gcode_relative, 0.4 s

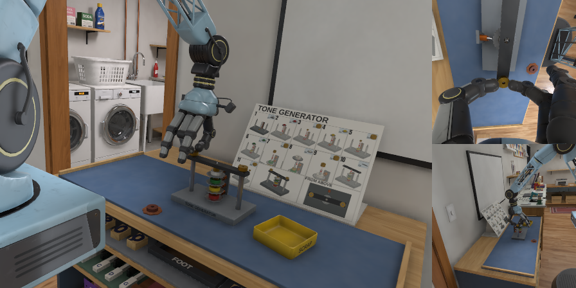R 623 48 151, -12 0 -99, -99 1 12, 16, tips 0 -22 158, 30 95 176, 0 18 161, -30 94 176. Camera -99 -438 411, 84 48 -26, 52 -85 9

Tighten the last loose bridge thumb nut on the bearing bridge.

G91 G1 X0.1 Y-0.1 Z0.5 A0.0 B0.0 C-0.5 S20.7
M100 (thumb) 0.0 -3.8 0.4
M100 (middle) 0.0 5.7 1.0
